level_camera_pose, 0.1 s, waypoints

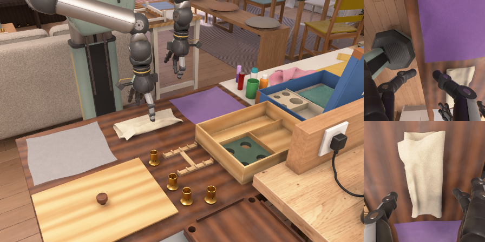R -135 629 1035, 1 100 0, -51 0 86, 107, tips 0 -62 147, 23 90 139, 0 63 148, -23 88 140. L -16 580 1250, -9 100 -3, 32 0 -95, 30, tips 0 25 144, 23 -102 129, 0 -23 147, -23 -102 129. Base. Camera 1505, 0 55 84, 100 0 0
R466657509501600500449500586107t500500500i500500500m500500500r500500500 L496645562491600497532500405030t500500500i500500500m500500500r500500500 B500500500

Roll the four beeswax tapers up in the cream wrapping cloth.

R466657509501600501449500586126t500487498i500485507m500512498r500487506
